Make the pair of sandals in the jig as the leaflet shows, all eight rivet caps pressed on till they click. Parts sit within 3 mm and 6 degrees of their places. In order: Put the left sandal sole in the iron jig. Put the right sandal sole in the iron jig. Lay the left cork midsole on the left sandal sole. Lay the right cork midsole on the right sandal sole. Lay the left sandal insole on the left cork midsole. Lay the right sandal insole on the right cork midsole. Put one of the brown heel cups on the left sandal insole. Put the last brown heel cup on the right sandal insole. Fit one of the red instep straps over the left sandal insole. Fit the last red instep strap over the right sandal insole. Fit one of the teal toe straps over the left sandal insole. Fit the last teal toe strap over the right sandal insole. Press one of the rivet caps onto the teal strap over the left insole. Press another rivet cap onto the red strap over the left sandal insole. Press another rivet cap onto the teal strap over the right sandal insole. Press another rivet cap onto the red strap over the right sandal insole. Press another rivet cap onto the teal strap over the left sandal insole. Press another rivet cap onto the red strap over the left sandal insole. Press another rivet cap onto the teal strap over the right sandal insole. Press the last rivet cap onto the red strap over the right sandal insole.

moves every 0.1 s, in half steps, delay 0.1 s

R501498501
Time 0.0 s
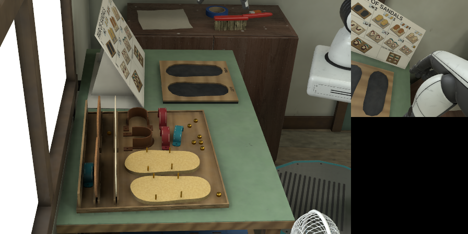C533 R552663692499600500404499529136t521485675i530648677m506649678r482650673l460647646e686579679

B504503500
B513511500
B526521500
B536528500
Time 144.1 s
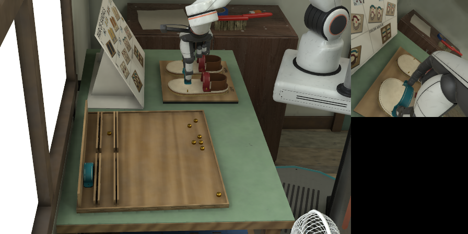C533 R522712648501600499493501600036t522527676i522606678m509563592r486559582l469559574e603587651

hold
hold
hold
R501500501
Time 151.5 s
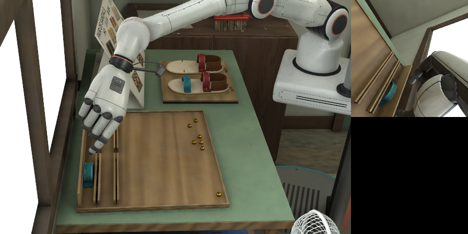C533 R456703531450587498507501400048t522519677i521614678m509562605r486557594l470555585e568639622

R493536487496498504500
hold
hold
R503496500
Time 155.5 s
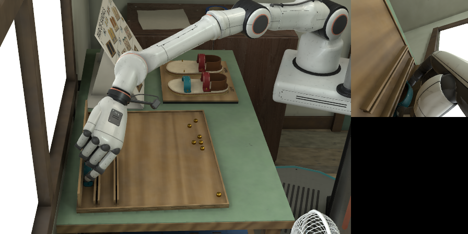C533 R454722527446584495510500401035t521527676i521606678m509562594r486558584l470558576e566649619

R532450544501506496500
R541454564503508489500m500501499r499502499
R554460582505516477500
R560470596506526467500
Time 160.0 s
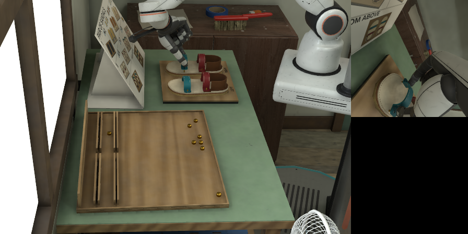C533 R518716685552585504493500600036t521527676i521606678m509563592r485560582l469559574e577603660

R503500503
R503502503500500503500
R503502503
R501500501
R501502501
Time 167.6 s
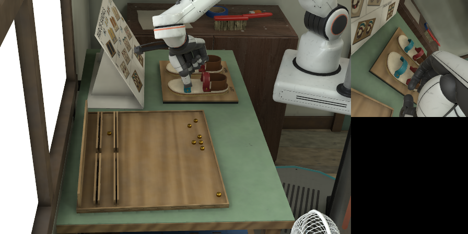C533 R523706615532595498507499600004t524548654i526584656m509562605r486557593l470556585e586604633

R507506449499504507500
R507504446497504506500
R507504446499504504500
R506504448500504506500
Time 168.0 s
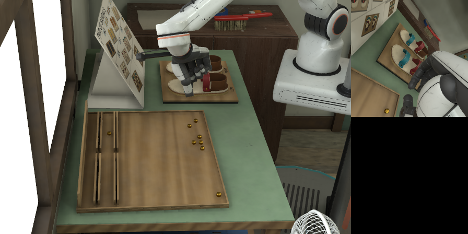C533 R524707603528596498510499599004t524548655i525585656m509562606r486557594l470556585e585608627

R509506447499504507500
R507506446499504507500
R507508446499504504500
R506510448499502504500
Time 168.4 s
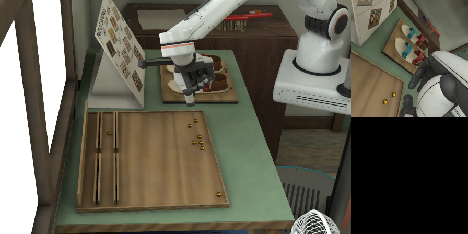C533 R525709592524597498513499599004t524548655i525585656m509562606r486557594l470556585e585611623

R507510449499502504500
R507512449499502504500
R507514449499502504500
R506518450499502504500
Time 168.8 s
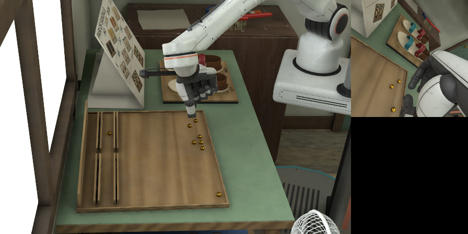C533 R526711581521598498515499599004t524548655i525585656m509562606r486557594l470556585e585618616

R506524453
R505530460499502501500
R502536472
R502538486
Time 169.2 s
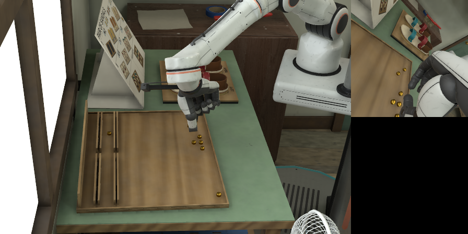C533 R527717570519598498516499599004t524548655i525585656m509562606r486557594l470556585e584627610

R501524496i501500501m499500500
hold
R500496503
hold
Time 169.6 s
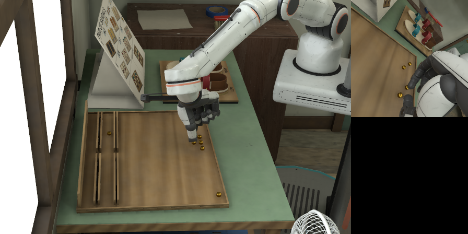C533 R527722568519598498516499599005t524548655i526586657m508562606r486557594l470556585e583631608

Ri499500500m501500500
hold
R501502501
R501518501499500501500
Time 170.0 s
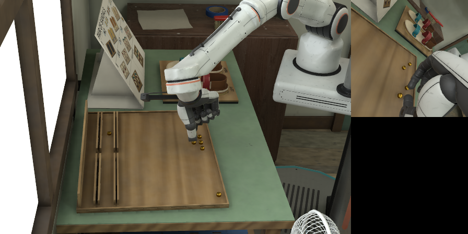C533 R527722568519598497516500599005t524548655i526586657m509562606r486557594l470556585e583631608

R501536501
R503538503
R501526501
R501510501
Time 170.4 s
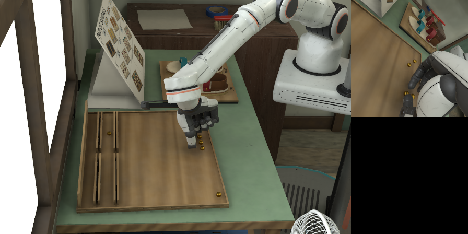C533 R527729568519598497516500599005t524548655i525586657m509562606r486557594l470556585e582633608

hold
hold
Rt500503500i500496500
Rt500505500i500494500
Rt500505500i501494500
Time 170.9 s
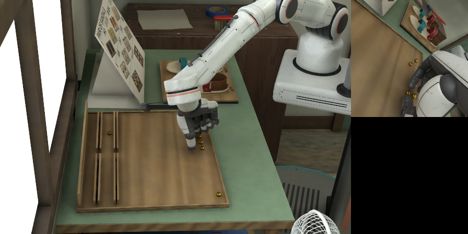C533 R527730568519598497516500599002t524549655i525584657m509562606r486557594l470556585e582633607

Rt500504500i501494499
Rt500503500i501494499
Rt500501498i500497498m500500499r500500499l500500499
Rt501504496i501495496m500500496r500500496l500500496
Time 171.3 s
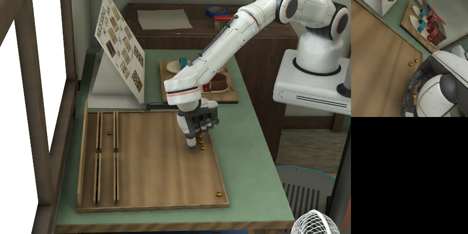C533 R527730568519598497516500599000t524552656i526579658m509561606r486557594l470556585e582633608

Rt501507495i501493495m500499495l501500496
Rm500500495r500500496l501501496
Rt501508497i501493497m500500495r500500496l501501496
Rm500500495r500500496
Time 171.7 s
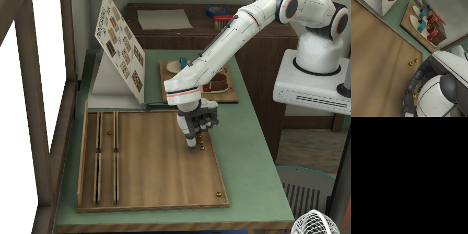C533 R527730568519598497516500599000t524551654i526579656m509561600r486557590l470556581e582633607

Rm500500496r500501496l501501497
Rt501508496m500500496r500501496l500501497
R502494504m500500496r500501496l500501497
R502476504m500500496r500501496l500501497
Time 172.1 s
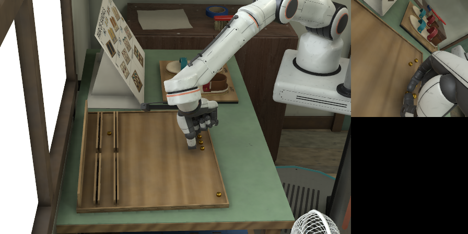C533 R527730568519598497516500599000t524551655i526579657m509561595r486558584l470558576e582633607

R500456511
R500442541500506500500m500502498r499502498l500501498
R496442576500516500500
R494452608500534500500
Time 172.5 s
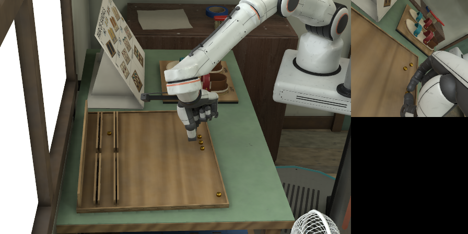C533 R526721574518598496520501598000t524551655i526579657m509563590r486560580l469559573e583622614

R496466623500550500500m500501499r500502499
R496476632501558499500
R496480634501560499500
R496486634500562497500
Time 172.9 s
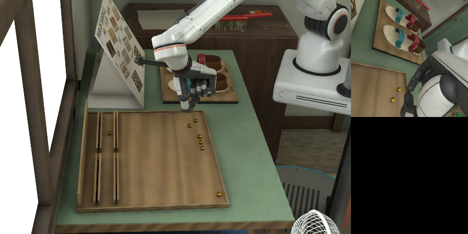C533 R525715596515598489549502587000t524551655i526579657m509564589r486561580l469559572e582612627

R495486633500562497500
R495488633501560499500
R496488634501560499500
R499494632501560499500
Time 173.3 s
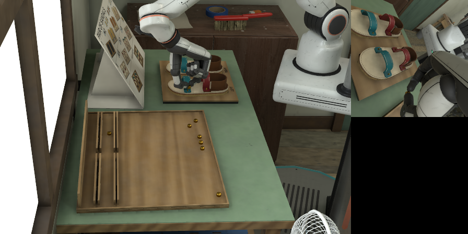C533 R523712624509598483582503557000t524551655i526579657m509564589r486561580l469559572e580603645

R496500629501556499500
R497518616501540499500
R497534596503524500500
R501544557503510500500
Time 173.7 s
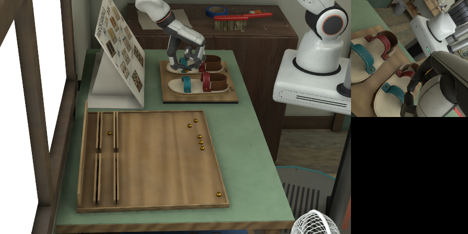C533 R521713651502598480598502521000t524551655i526579657m509564589r486561580l469559572e579601661

R502542524
R503526503
hold
hold
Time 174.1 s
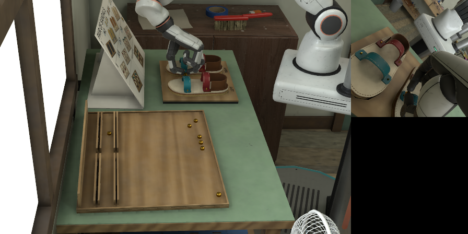C533 R521721659501598481599502516000t524551655i526579657m509564589r486561580l469559572e576604665

hold
hold
R503500500500500503500
R503504500
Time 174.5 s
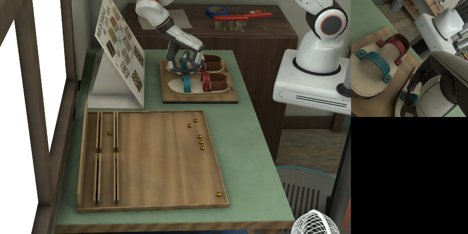C533 R521722659501598481599502516000t524551655i526579657m509564589r486561580l469559572e576604664

R504504501
R501504501501500501500
R501504501
R501504501
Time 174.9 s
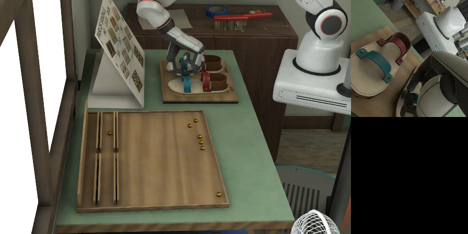C533 R521723659500598482599503516000t524551655i526579657m509564589r486561580l469559572e576603664

R503504503
R503502503
hold
hold
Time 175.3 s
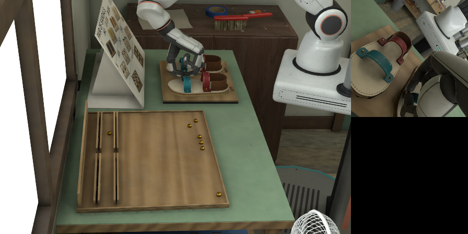C533 R521724659500598482599503516000t524551655i526579657m509564589r486561580l469559572e576604664

R501504501
R501508501
R501510501
R501510501
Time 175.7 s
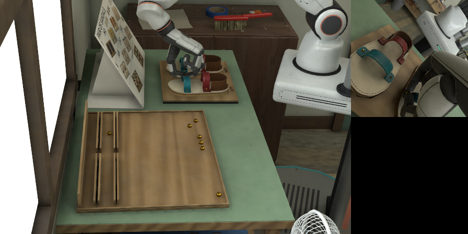C533 R521725659500598482599503516000t524552654i526579657m509564589r486561580l469559572e576604664

R501510501
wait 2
R503502503t502513494i502488495m500500502r500499501l501499501
R503496503
R501494501t501504498i501496498m500499500r499500500l500500501
R501492501t500499499i500501499m500500499r500501499l500501499
